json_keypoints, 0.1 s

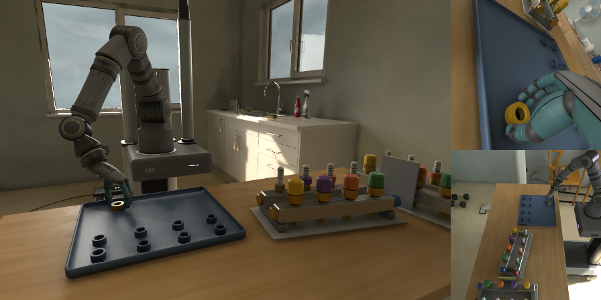R 379 -154 22, 0 0 -100, 72 69 0, 35, tips 12 16 104, 20 63 106, 5 62 106. Base. Camera 1085 -155 307, -90 39 -21, 40 92 0
{"arm": {"points": [378.4, -155.0, 142.3, 358.9, -173.4, 22.1, 398.5, -135.6, 22.4], "thumb": [12.5, 15.6, 104.5], "index": [20.0, 63.5, 105.6], "middle": [5.3, 62.4, 105.6]}, "base": [0.0, 0.0, 0.000]}

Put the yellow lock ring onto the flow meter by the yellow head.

{"arm": {"points": [378.4, -154.7, 142.0, 362.1, -170.2, 21.9, 395.4, -138.4, 22.1], "thumb": [12.5, 18.8, 104.5], "index": [20.0, 57.4, 105.6], "middle": [5.3, 56.4, 105.6]}, "base": [0.0, 0.1, 0.000]}
